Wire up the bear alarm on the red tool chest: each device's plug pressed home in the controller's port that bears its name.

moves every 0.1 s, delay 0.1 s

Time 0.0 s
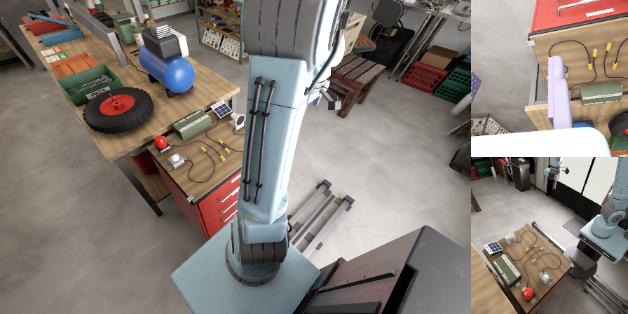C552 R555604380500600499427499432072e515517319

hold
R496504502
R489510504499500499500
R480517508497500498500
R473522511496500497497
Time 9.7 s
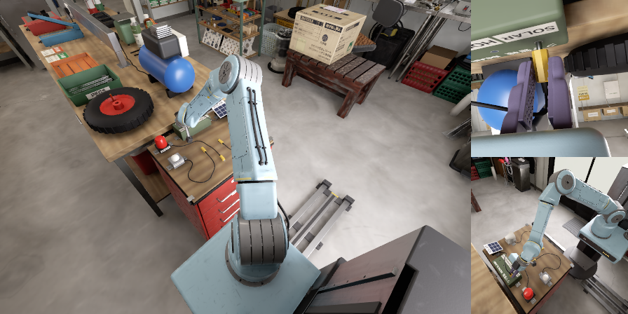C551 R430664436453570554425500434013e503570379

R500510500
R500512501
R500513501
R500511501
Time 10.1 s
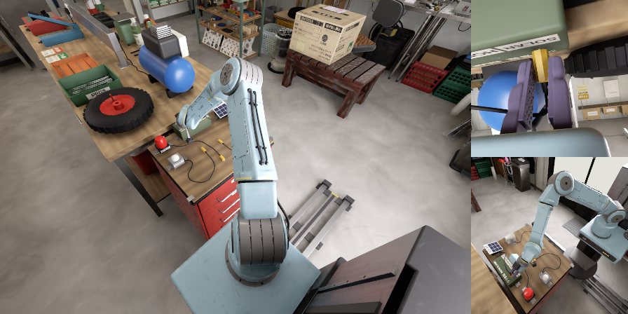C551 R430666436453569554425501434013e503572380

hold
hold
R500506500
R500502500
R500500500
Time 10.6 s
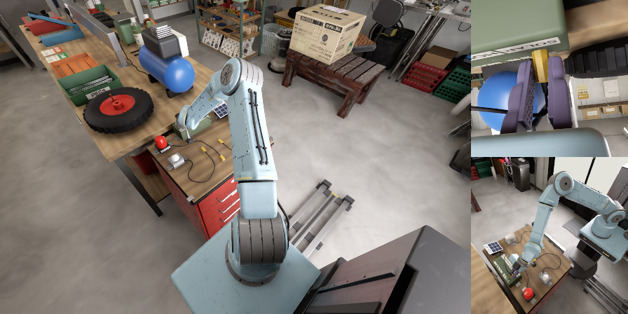C552 R430666436453570554425500434013e503572380

R500499500
R500498500
hold
hold
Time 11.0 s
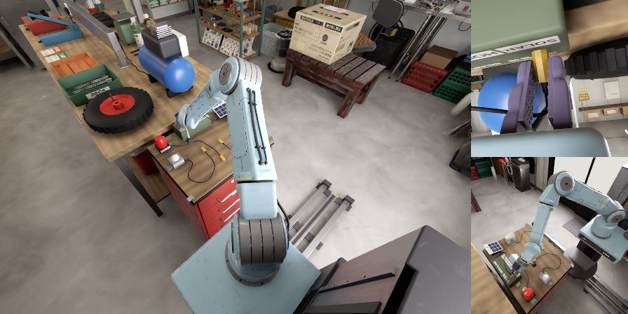C552 R430666436453571553425500434013e502571379

R500499500500500500510
hold
R500500499
R499501498
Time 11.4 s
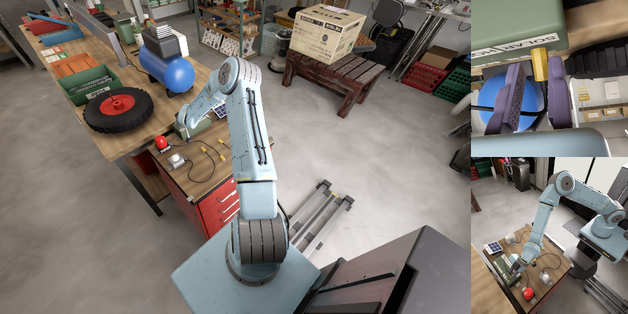C552 R430665436453571553425500434023e502571379

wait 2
R500500500
hold
R501499499
R505493494
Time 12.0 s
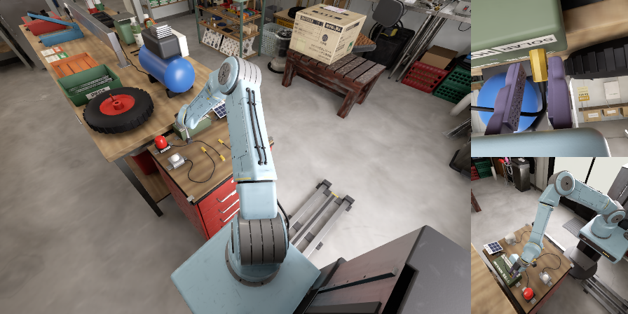C552 R430665436453571553425500434023e502571379

R510485489
R517478483497500498500
R521475478494500495500
R518481480493499494500e490462475
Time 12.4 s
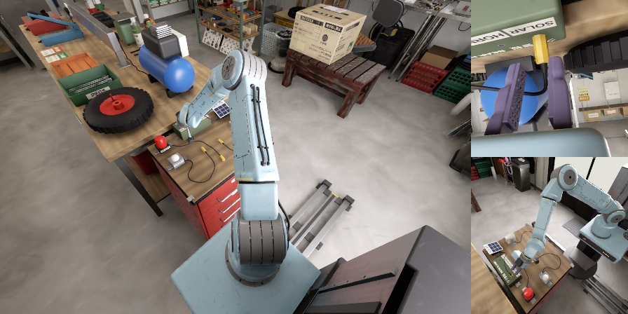C552 R437657428456574550425500434023e504558372

R513490486491499493500e477470475
R511494490490500492500
R509491489491500492500
R510490490491500492500
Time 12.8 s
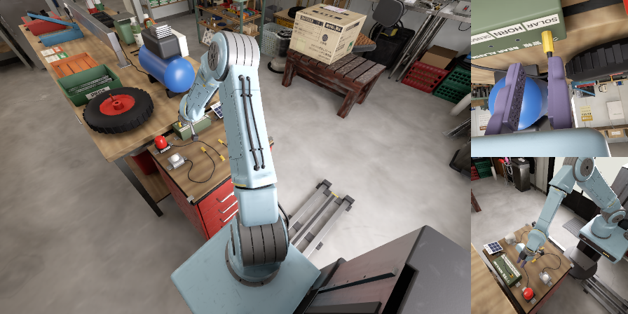C552 R442653423464584540425499434023e491547361

R511492490490500492503
R513494488487500489500e462494477
R517496487484500486500
R519498487483500485500
